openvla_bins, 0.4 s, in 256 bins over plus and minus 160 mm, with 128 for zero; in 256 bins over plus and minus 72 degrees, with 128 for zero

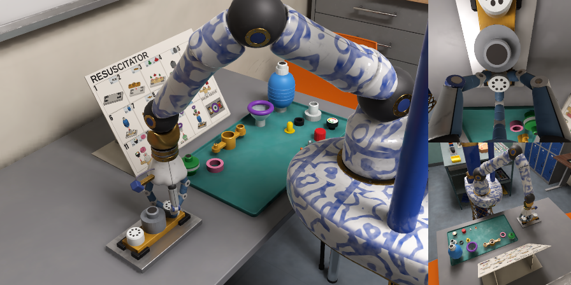R -103 152 1196, 3 84 55, -33 -51 80, 31, tips 0 -24 145, 20 12 145, -20 11 145. Base. Camera 833, -3 -83 -55

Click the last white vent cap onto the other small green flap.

127 122 124 128 128 128 29 128 128 128 128 128 128 128 128 128 128 128 128
